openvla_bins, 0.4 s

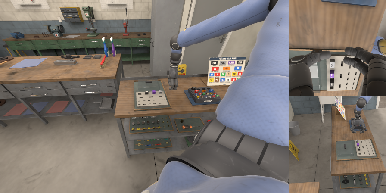R 223 -79 885, 2 80 60, 8 60 -80, 34, tips 0 -29 159, 15 27 160, -15 27 160. Base. Head -37 40. Camera 612, 0 -76 -65

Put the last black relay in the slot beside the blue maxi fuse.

52 129 128 130 129 128 58 128 128 128 128 128 128 128 128 128 128 128 128 128 128
